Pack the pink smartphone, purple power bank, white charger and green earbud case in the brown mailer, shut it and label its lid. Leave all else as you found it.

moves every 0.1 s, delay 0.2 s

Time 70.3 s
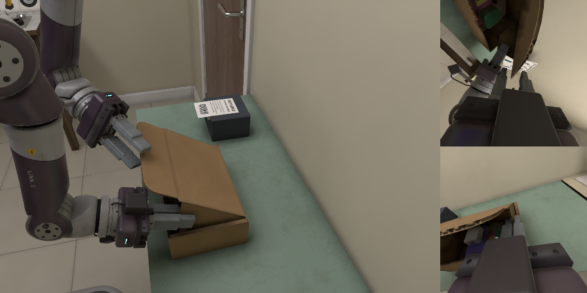C540 R482625349593531520519506402007e431538341 L461602366573540444556418514029e431511398

L500500500501499500500
hold
L499499500500500500470
hold
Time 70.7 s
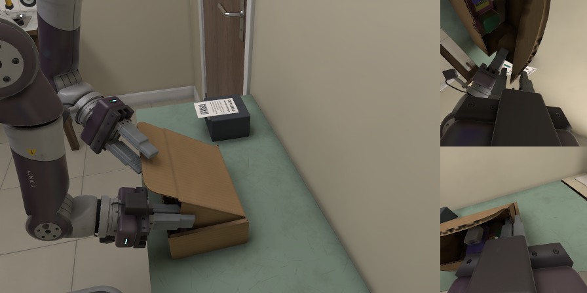C540 R482625349593531520519506402007e431538341 L463604365575543449556418513029e431511394

hold
hold
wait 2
R499500500500501500515
hold
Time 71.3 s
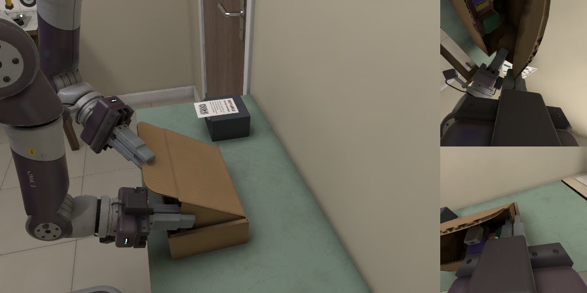C540 R482625349593531520519506402007e431538341 L463603365575543449556418514006e431511394

hold
hold
R498498500
R493497498
R487495496500499500500
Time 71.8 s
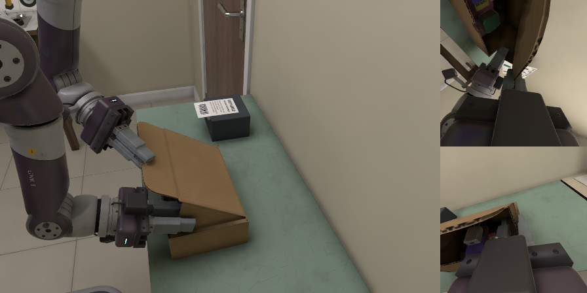C540 R482625349593531519518506402022e431538341 L463603365575543449556418514006e431511394

R478490489501498502500
R475486481501495503500 L499499499501500499500
R487486472502491506500 L499500499501500497500
R502488468503487510518 L498502499502500493500
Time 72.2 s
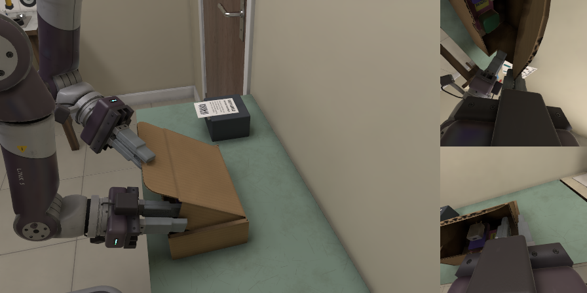C540 R477623347593532521520506402022e429536341 L463603365575542449556418514006e431511394

R514490473504485511500 L497505499503500488500
R521491483504483511500 L497506499504500484500
R526493493504483511500e533477448 L497507499505499481500
R528494500504483511500 L497507500505499480500
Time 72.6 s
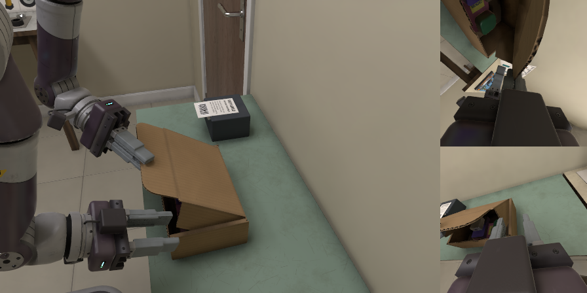C540 R475618338585541533531512406040e439526319 L463604365577538449550414512006e432516393

R529496504503483511500 L498507500504500481500
R529496504503483511500 L499507500504500481500
R527496505503483512500 L500506501504500481500
R526496506503483512540 L500505501504500481500
